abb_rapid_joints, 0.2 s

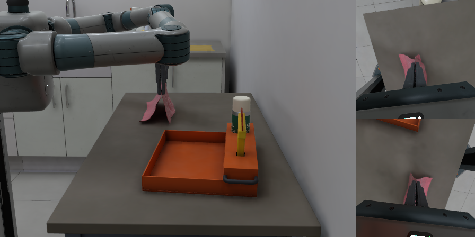R joints 92 6 -82 101 -87 98 14, 508 84 126, 1 0 -100, -99 16 -1, 3. L joints 90 59 -79 112 93 -100 -45, 550 345 126, 1 0 -100, 99 -15 1, 3. Torso joints 655. Base. Camera 344 -1472 504, 14 95 -30, 99 -14 0
T_ROB_R: MoveAbsJ [91.8,5.9,-81.8,100.8,-87.3,98.1,14.4], vmax, fine, tool0;
T_ROB_R: g_MoveTo 3.0;
T_ROB_L: MoveAbsJ [90.0,58.7,-79.2,111.7,93.5,-99.8,-45.5], vmax, fine, tool0;
T_ROB_L: g_MoveTo 2.8;
Set_torso [655.1];
Set_base [0.0,0.0,0.0];

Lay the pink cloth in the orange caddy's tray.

T_ROB_R: MoveAbsJ [99.2,8.3,-81.6,98.3,-81.0,99.2,11.2], vmax, fine, tool0;
T_ROB_R: g_MoveTo 5.7;
T_ROB_L: MoveAbsJ [96.2,53.3,-78.2,106.6,97.4,-104.3,-45.2], vmax, fine, tool0;
T_ROB_L: g_MoveTo 5.0;
